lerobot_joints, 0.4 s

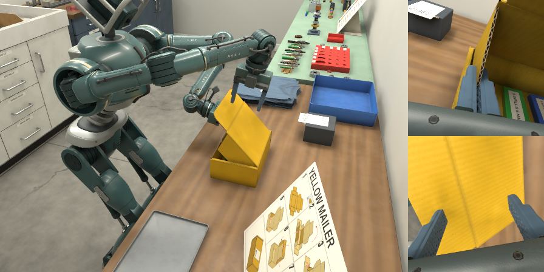R joints 110 0 -101 45 119 -104 -46, 533 -18 243, -17 0 -99, 99 2 -17, 79. L joints 95 21 -128 123 3 -98 129, 499 89 107, 98 4 -22, 5 -100 6, 2. Torso joints 309. Base. Camera 737 -983 746, -29 79 -54, 94 34 0
{"right_j1.pos": 110.0, "right_j2.pos": 0.3, "right_j3.pos": -101.1, "right_j4.pos": 45.3, "right_j5.pos": 118.7, "right_j6.pos": -103.5, "right_j7.pos": -45.8, "right_grip.pos": 72, "left_j1.pos": 94.9, "left_j2.pos": 21.5, "left_j3.pos": -127.9, "left_j4.pos": 123.3, "left_j5.pos": 2.5, "left_j6.pos": -97.8, "left_j7.pos": 129.0, "left_grip.pos": 2, "t1.pos": 309.5, "forward.pos": 0.0, "left.pos": 0.0, "turn_left.pos": 0.0}

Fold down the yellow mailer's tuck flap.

{"right_j1.pos": 110.0, "right_j2.pos": 8.0, "right_j3.pos": -102.1, "right_j4.pos": 64.6, "right_j5.pos": 118.9, "right_j6.pos": -95.6, "right_j7.pos": -35.9, "right_grip.pos": 72, "left_j1.pos": 94.8, "left_j2.pos": 21.5, "left_j3.pos": -127.7, "left_j4.pos": 123.2, "left_j5.pos": 3.2, "left_j6.pos": -97.4, "left_j7.pos": 128.9, "left_grip.pos": 0, "t1.pos": 309.7, "forward.pos": 0.0, "left.pos": 0.0, "turn_left.pos": 0.0}
